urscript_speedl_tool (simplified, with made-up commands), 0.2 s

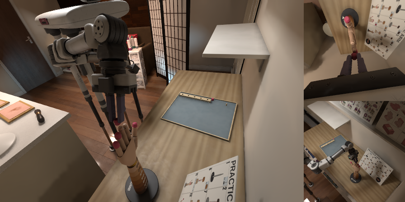R -136 258 285, -12 90 -41, 95 -1 -30, 17. Base. Camera 680, -8 60 80, 99 14 0

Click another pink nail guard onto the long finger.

speedl(in_tool([0.012, 0.013, 0.028, 0.06, -0.01, -0.03]), a=5)
rq_move(255)
set_base([0.000, 0.000, 0.00])
